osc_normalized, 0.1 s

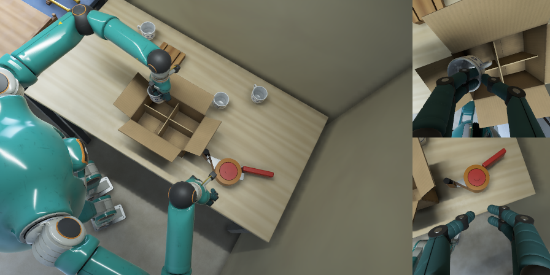R 483 -292 981, 41 0 -91, 25 -96 12, 22, tips 0 -20 146, 12 19 146, -12 19 146. L 504 98 959, -1 1 -100, 19 -98 -1, 0, tips 0 7 144, 12 -10 146, -12 -11 146. Base. Camera 322 -362 1991, 23 22 -95, 87 -47 11

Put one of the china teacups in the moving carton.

[0.000, 0.000, 0.000, 0.000, 0.000, 0.000, 0.64, 0.000, 0.000, 0.000, 0.000, 0.000, 0.000, 0.000, 0.000, 0.000, 0.000, -0.001, -0.029, 0.007, -0.001, -0.015, 1.00, 0.000, 0.000, 0.000, 0.000, 0.000, 0.000, 0.000, 0.000, 0.000, 0.000, 0.000, 0.000]
